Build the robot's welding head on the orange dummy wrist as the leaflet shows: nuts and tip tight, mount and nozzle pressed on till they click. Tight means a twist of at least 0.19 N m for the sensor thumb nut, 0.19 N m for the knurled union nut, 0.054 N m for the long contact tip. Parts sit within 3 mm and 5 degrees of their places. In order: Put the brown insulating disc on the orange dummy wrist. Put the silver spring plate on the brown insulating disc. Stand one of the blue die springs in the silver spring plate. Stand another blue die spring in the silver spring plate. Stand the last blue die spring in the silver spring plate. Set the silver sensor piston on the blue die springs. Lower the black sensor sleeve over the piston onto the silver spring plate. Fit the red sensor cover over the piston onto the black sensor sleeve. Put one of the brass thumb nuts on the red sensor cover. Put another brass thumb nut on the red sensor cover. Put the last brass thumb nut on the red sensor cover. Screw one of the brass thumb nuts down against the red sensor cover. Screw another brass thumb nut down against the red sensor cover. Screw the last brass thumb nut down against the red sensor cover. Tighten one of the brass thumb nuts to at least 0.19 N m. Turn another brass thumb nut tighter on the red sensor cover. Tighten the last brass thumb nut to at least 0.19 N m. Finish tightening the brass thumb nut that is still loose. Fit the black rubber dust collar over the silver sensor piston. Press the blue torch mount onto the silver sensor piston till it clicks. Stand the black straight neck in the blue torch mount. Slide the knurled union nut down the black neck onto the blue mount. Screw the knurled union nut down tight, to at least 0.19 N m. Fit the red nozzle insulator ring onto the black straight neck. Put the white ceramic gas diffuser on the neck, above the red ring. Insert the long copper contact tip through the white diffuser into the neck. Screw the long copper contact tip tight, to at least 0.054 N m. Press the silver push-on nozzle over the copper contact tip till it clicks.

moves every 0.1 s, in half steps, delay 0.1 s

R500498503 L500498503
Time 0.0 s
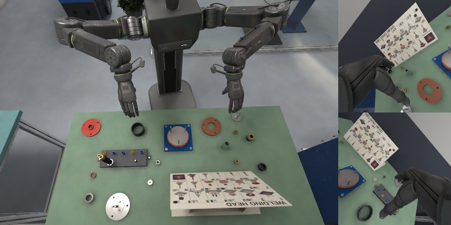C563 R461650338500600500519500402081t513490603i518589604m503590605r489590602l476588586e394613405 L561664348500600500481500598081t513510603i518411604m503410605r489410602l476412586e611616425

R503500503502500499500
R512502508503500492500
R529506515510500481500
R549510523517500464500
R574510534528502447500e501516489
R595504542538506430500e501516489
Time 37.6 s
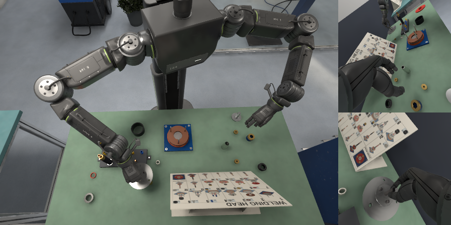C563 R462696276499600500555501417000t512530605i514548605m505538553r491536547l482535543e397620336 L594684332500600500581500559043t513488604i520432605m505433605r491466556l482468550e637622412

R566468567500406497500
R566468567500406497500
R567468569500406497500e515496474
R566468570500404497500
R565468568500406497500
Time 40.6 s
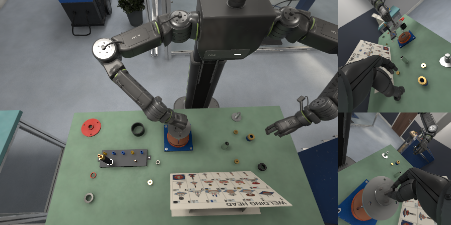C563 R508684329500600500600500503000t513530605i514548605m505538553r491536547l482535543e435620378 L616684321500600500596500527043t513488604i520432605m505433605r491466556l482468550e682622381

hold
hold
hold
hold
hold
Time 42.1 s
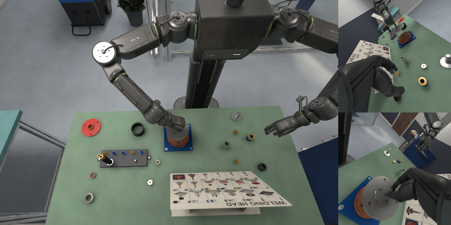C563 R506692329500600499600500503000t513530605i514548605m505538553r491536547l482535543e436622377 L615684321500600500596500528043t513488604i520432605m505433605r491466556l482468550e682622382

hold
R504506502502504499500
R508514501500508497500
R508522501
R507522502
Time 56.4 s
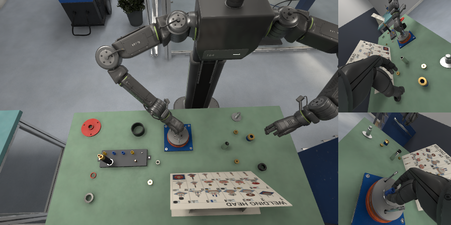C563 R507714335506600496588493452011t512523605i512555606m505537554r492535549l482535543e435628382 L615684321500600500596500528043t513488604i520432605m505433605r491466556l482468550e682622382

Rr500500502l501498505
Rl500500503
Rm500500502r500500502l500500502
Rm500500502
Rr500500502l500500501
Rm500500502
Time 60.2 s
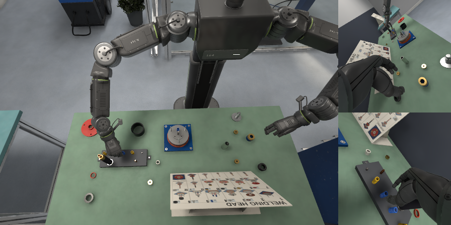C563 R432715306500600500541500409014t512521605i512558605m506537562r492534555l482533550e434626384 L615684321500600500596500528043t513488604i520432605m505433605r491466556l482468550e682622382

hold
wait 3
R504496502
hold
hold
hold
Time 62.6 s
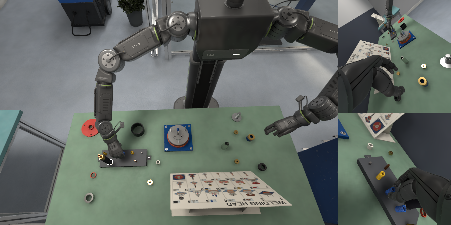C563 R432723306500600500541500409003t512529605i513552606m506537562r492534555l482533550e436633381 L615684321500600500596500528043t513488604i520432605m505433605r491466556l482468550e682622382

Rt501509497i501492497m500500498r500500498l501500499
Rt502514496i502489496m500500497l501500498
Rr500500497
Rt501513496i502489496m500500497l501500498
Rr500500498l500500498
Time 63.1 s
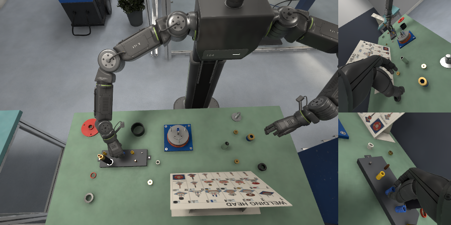C563 R432723306500600500541500409001t513530605i513551605m506537560r492534553l482533548e436633381 L615684321500600500596500528043t513488604i520432605m505433605r491466556l482468550e682622382

Rm500500497r500500498
Rr500500498l500500498
hold
Rm500500498r500500498l500501498
R501494502
R501480502
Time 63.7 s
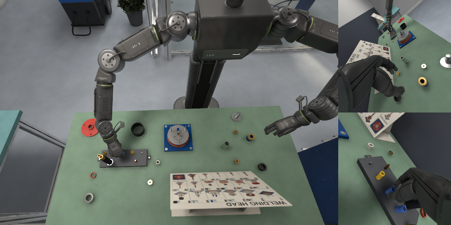C563 R432723306500600500541500409001t512530605i513551605m506537556r492533550l482533545e436633381 L615684321500600500596500528043t513488604i520432605m505433605r491466556l482468550e682622382

R501464502m500500498r500501499l500501499
R503446503
R501428502
R503402503500502500500m500501499r499501499
R510380505500506500500
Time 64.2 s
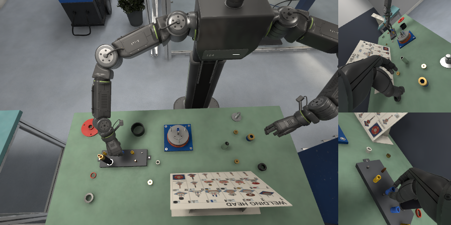C563 R432716305500600500541500409001t512530605i513551605m506537553r492534548l482535543e434628384 L615684321500600500596500528043t513488604i520432605m505433605r491466556l482468550e682622382

R544386517502514499500
R584406530502520499500
R620436541502526499500
R641460544499528498500
R653478545499528498500
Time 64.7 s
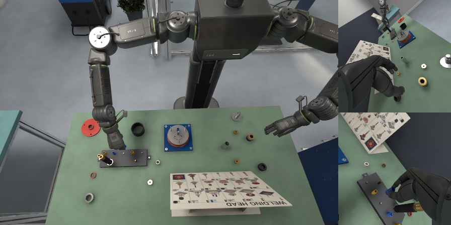C563 R442697309499600501532502405002t512531605i513551605m506538553r491535548l482535543e430618395 L615684321500600500596500528043t513488604i520432605m505433605r491466556l482468550e682622382

R657488547497528497500
R657494547497528497500
R655496548497528497500
R654496547497530497500
R654498547497530497500
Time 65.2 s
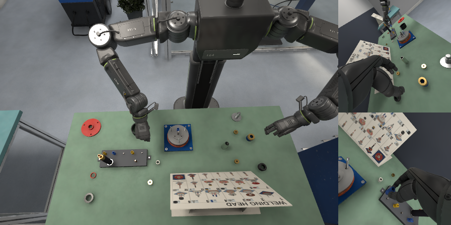C563 R472694318500600502514502401002t512531605i513551605m506538553r491535548l482535543e430618396 L615684321500600500596500528043t513488604i520432605m505433605r491466556l482468550e682622381

R647504545497528497500
R634516542499526498500
R596534531499518498500
R557548520
R523542509
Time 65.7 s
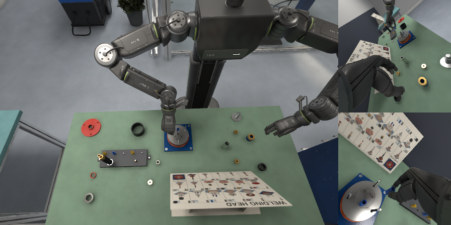C563 R500697326501600501495501400002t512531605i513551605m506538553r491535548l482535543e435628380 L615684321500600500596500528043t513488604i520432605m505433605r491466556l482468550e682622381

R508526506
Rt503512496r500501499
hold
hold
R498500501
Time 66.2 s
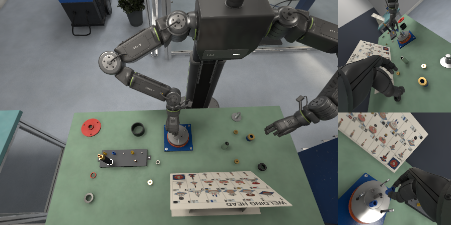C563 R503702327501600500494500400002t513530605i513551605m506538553r491536547l482535543e438632377 L615684321500600500596500528043t513488604i520432605m505433605r491466556l482468550e682622382

R498502501
R495510504496500501500
R495520507491500502500
R495534507e505512496
R498544504493500501500t500512496
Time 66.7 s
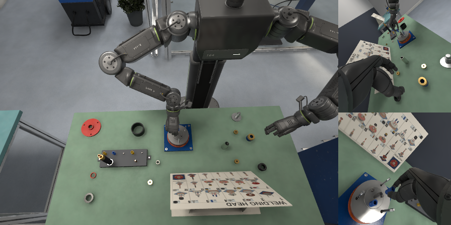C563 R503704327501600499494499400002t514530605i513551605m506538553r491536547l482535543e438633378 L615684321500600500596500528043t513488604i520432605m505433605r491466556l482468550e682622382

R500544503
R500538503
R500530503
R500524503
R500516503
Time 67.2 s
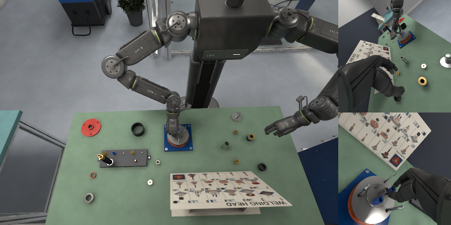C563 R502712328500600496494496400002t513530605i513551605m506538553r491536547l482535543e439636377 L615684321500600500596500528043t513488604i520432605m505433605r491466556l482468550e682622382

hold
hold
hold
hold
hold
hold
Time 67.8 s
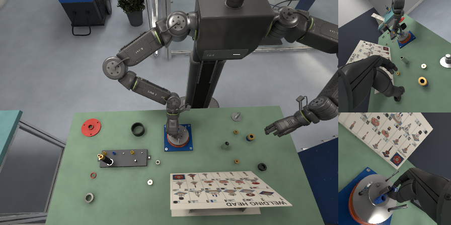C563 R502714328500600496494496400002t513530605i513551605m506538553r491536547l482535543e440637376 L615684321500600500596500528043t513488604i520432605m505433605r491466556l482468550e682622382

R498500501
hold
hold
hold
Rt501506498i501494498
Rt499500500i500499500
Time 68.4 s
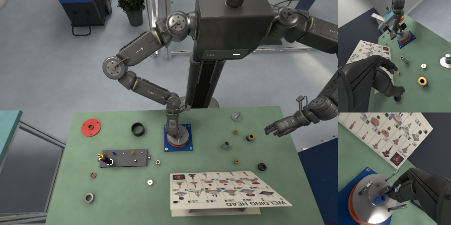C563 R502714328500600496494496400002t513530605i513551605m506538553r491536547l482535543e440637377 L615684321500600500596500528043t513488604i520432605m505433605r491466556l482468550e682622382

Rt500499500i500501500
Rt500498500i500502500
Rt500498500i500502500
Rt500497500i500502500
Rt501494500i500504500m500499504r500500502l500500501
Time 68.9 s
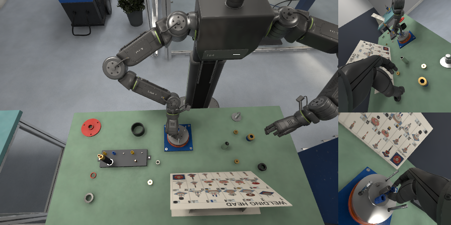C563 R502714328500600496494496400006t512528605i513554605m506538553r491536547l482535543e440637377 L615684321500600500596500528043t513488604i520432605m505433605r491466556l482468550e682622382

Rt500495500i499502500m500498506r500499503l500498504
Rm500498506r500498506l500499503
Rm499500505
Rm499500504r500500503l500500501
Rm500500502r500500502l500500501
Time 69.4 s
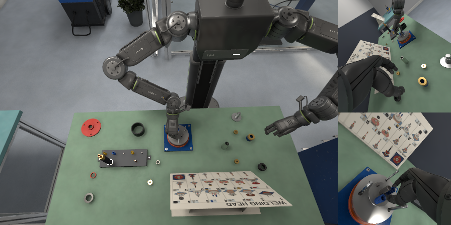C563 R502714328500600496494496400011t512522605i512557605m505536560r492534553l482534546e440637377 L615684321500600500596500528043t513488604i520432605m505433605r491466556l482468550e682622382

Rm500500502r500500502l500500501
Rl500500501
Rl501500501
Rr500500501l501500501
Rl500500501
R500486503l500500501
R500464503l500500501
R500438506t500499500i500501500
R500416506
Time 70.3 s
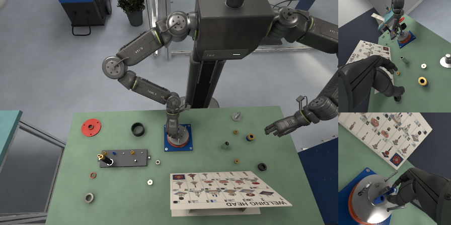C563 R502712328500600496494496400011t512522605i512557605m505536562r492534556l482533549e439636377 L615684321500600500596500528043t513488604i520432605m505433605r491466556l482468550e682622382

R475414498502510499500
R432424485502526499500
R391446472503542500500
R361464464503552500500
R347476458501558502500
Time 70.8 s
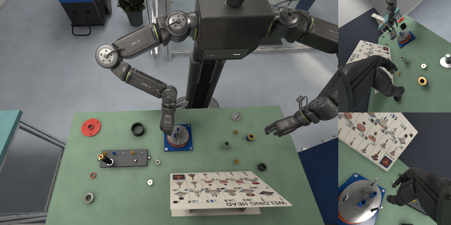C563 R494697326500600497483497401013t512521605i512558605m505536562r492534556l482534549e434628383 L615684321500600500596500528043t513488604i520432605m505433605r491466556l482468550e682622382

R341482457501560502500
R340484456501560502500
R339484457502562499500
R339484457502562499500
R337484456500562500500
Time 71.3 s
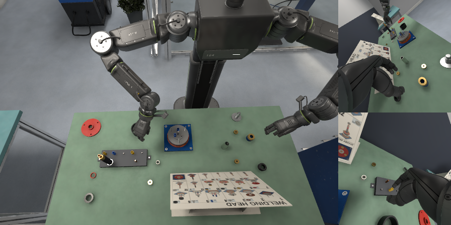C563 R463694317499600499446498416013t512521605i512558605m505536562r492534556l482534549e431621392 L615684321500600500596500528043t513488604i520432605m505433605r491466556l482468550e682622382

R337484456501562502500
R339484454501562502500e505498475
R351498460500556500500e508504464
R373520467500548500500
R408548476500536500500
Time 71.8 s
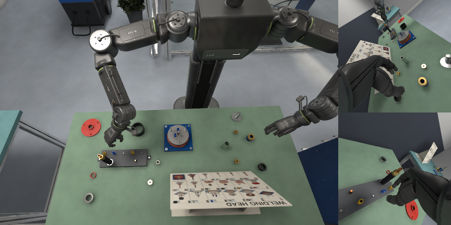C563 R431691309500600500416500445013t512521605i512558605m505536562r492534556l482534549e431620390 L615684321500600500596500528043t513488604i520432605m505433605r491466556l482468550e682622382

R447568488
R476580494500510503500
R494584500
R500584503
R501578502
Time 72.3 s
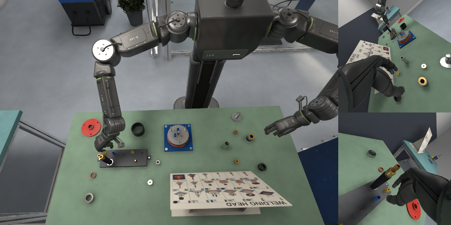C563 R419704305501600500409501459013t512521605i512558605m505536562r492534556l482534549e434625383 L615684321500600500596500528043t513488604i520432605m505433605r491466556l482468550e682622382

R503562503
R501538502
hold
hold
hold
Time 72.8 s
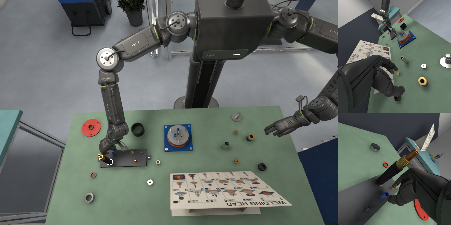C563 R419715305500600500409500459013t512521605i512558605m505536562r492534556l482534549e436630379 L615684321500600500596500528043t513488604i520432605m505433605r491466556l482468550e682622382

hold
R503516503
R504532505
R504540505
R504538505
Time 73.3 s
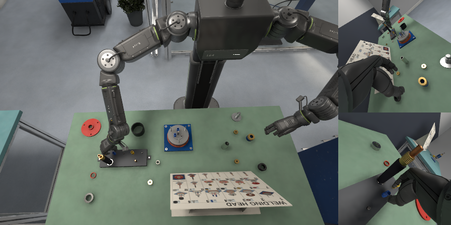C563 R420718306500600500409500459013t512521605i512558605m505536562r492534556l482534549e437631378 L615684321500600500596500528043t513488604i520432605m505433605r491466556l482468550e682622382

R503526503
hold
hold
Rt500504500i500497500l501499501
Rt500506500i500494500
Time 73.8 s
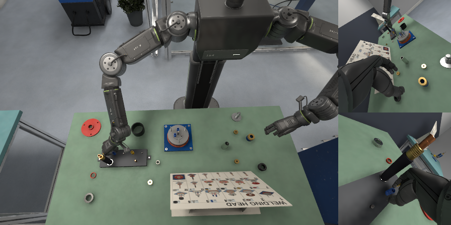C563 R420723306500600500409500459013t512521605i512557605m505536562r492534556l482533549e438633377 L615684321500600500596500528043t513488604i520432605m505433605r491466556l482468550e682622382

Rt500506500
Rt500506500i500494500
Rt500506500i501494500
Rt500504500i501494500
Rt501505498i501495498
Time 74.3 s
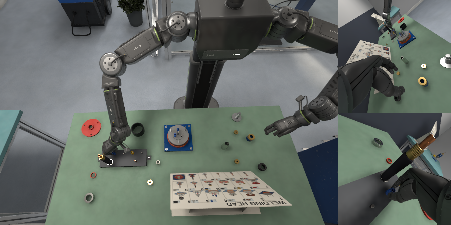C563 R420723306500600500409500459003t512528605i513551606m505536562r492534556l483533550e438633377 L615684321500600500596500528043t513488604i520432605m505433605r491466556l482468550e682622382

Rt501509496i501491496m500500498r500500498l500500498
R500500503t502514495i502488495m500500497
Rr500500497
Rm500500497l501500498
Rm500500497r500500498
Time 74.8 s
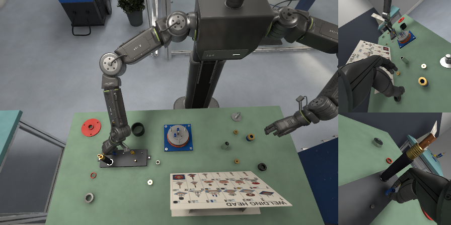C563 R420723306500600500409500459001t513529604i513550605m505536560r492534553l482533548e438633377 L615684321500600500596500528043t513488604i520432605m505433605r491466556l482468550e682622382

Rt501512496r500500498l501500498
Rm500500497r500500498l500500498
hold
R501496502m500500497r500500498l500500498
R501480502
R501462502
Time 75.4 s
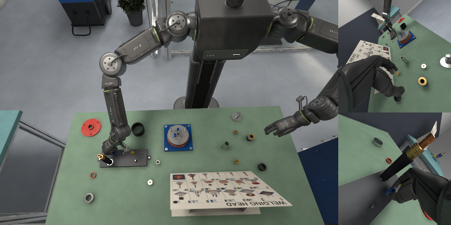C563 R420723306500600500409500459001t512529605i513550605m505537555r492533550l482533545e438633377 L615684321500600500596500528043t513488604i520432605m505433605r491466556l482468550e682622382

R501448502m500501499r500501498l500501499
R500440503
R501438502
R501436502
R501436502
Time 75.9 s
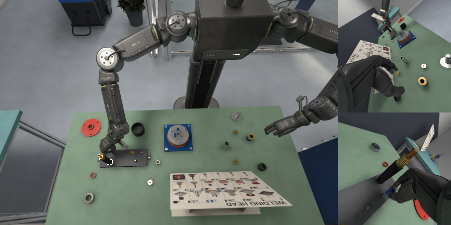C563 R420714306500600500409500459002t512529604i513550605m505538553r492534548l482534544e436629380 L615684321500600500596500528043t513488604i520432605m505433605r491466556l482468550e682622382

R500436500
R500436503
R501436502
R501430502500498500500
R509428495500494500500
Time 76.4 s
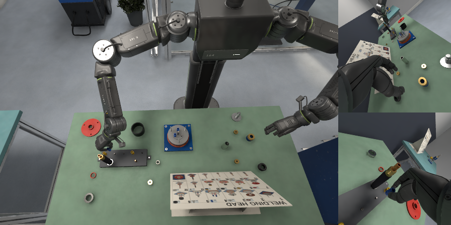C563 R420701306500600500409500459002t512529604i513550605m505538553r492534548l482534544e433624384 L615684321500600500596500528043t513488604i520432605m505433605r491466556l482468550e682622382

R539440477500470500500e495476504
R573458453500444500500e502488490
R601478434500424500500e509498471
R616492423500414500500
R622498418500408500500t503512496m500500499r500501499l500501499
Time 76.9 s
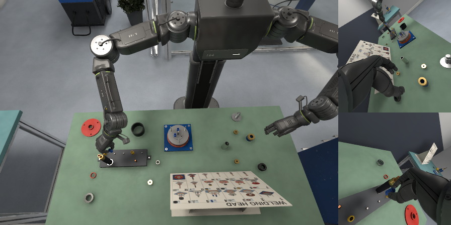C563 R429691300500600500421500439002t512529604i513550605m505538553r492534548l482534544e433621385 L615684321500600500596500528043t513488604i520432605m505433605r491466556l482468550e682622382

R624500417499406498500
R624500417499406498500
R623502420499406498500
R623502425497404500500
R621502432497404500500
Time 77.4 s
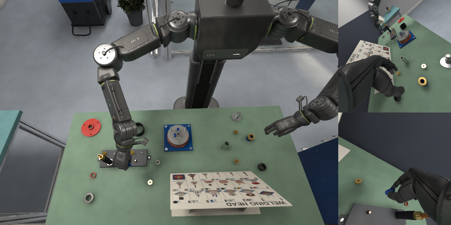C563 R452691283500600502472501404002t514529605i513550605m505538552r492535547l482535543e437624374 L615684321500600500596500528043t513488604i520432605m505433605r491466556l482468550e682622382

R617500452497406500500e540508439
R610500474497406500500
R603502506499406498500
R596500531499406498500
R589502563499406498500t500512496r499501500
